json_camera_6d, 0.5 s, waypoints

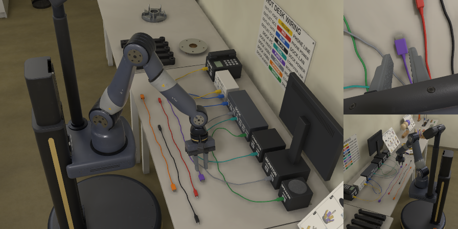R 119 210 1645, 8 91 40, -95 19 -24, 27. Base. Camera 1280, 2 -76 -65
{"arm": {"position": [0.119, 0.210, 1.645], "rotation": [0.293, 0.362, -0.885, -0.952, 0.190, -0.238], "gripper": 0.027}, "base": [0.000, 0.000, 0.000]}

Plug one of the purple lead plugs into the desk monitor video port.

{"arm": {"position": [0.121, 0.247, 1.665], "rotation": [0.250, 0.362, -0.898, -0.966, 0.156, -0.206], "gripper": 0.027}, "base": [0.000, 0.000, 0.000]}
